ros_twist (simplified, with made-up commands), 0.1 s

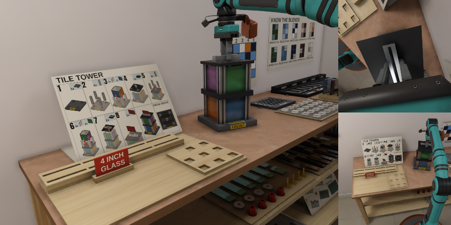R 700 8 280, 0 0 -100, 99 -12 0, 26. Base. Camera -189 708 371, 87 -42 -27, -45 -89 -5

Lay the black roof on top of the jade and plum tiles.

twist: {linear: {x: -0.003, y: 0.001, z: -0.015}, angular: {x: 0.00, y: 0.00, z: 0.00}}
gripper: {position: 0.000}
cmd_vel: {linear: {x: 0.000, y: 0.000}, angular: {z: 0.00}}
